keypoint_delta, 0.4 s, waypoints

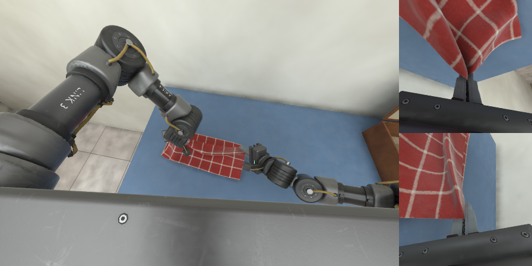R 191 660 297, -40 59 70, -14 -80 59, 2. L -107 644 377, -16 83 53, -96 0 -29, 2. Base. Head 3 60. Camera 755, 0 87 50, 100 0 0

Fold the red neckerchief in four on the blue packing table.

R506524519500504497499497502 L508531514500493511492493508 B500500500
